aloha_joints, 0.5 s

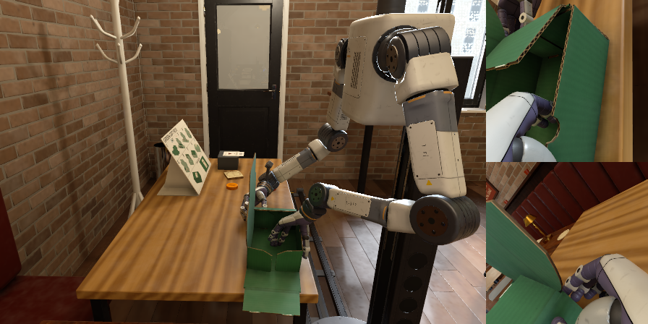R joints -1 19 -17 62 119 -62 -40, 382 -98 867, -27 94 -21, 96 28 1, 28, tips 16 35 123, 20 77 127, 4 79 125, -13 92 122, -28 94 108. L joints -10 27 -54 107 -13 -52 10, 283 70 821, 12 26 -96, -65 75 12, 96, tips 16 8 123, 21 -105 124, 4 -106 125, -12 -106 122, -29 -104 102. Torso joints 907. Base. Camera 416 941 1413, 2 -94 -33, -100 -2 0
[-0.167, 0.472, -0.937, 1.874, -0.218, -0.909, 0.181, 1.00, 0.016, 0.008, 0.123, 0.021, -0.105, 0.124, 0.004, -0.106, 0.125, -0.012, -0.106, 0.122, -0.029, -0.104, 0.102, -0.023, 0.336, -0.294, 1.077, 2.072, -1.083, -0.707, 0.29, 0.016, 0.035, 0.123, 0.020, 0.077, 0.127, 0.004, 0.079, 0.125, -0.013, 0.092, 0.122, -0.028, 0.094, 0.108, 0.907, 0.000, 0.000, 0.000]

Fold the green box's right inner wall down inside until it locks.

[-0.129, 0.448, -0.956, 1.815, -0.154, -0.973, 0.142, 1.00, 0.015, 0.008, 0.123, 0.022, -0.108, 0.122, 0.013, -0.111, 0.126, -0.012, -0.107, 0.122, -0.028, -0.105, 0.102, -0.054, 0.314, -0.279, 1.102, 2.073, -1.094, -0.783, 0.78, 0.015, 0.003, 0.124, 0.021, 0.092, 0.125, 0.004, 0.093, 0.125, -0.013, 0.091, 0.122, -0.028, 0.092, 0.109, 0.906, 0.000, 0.000, 0.000]
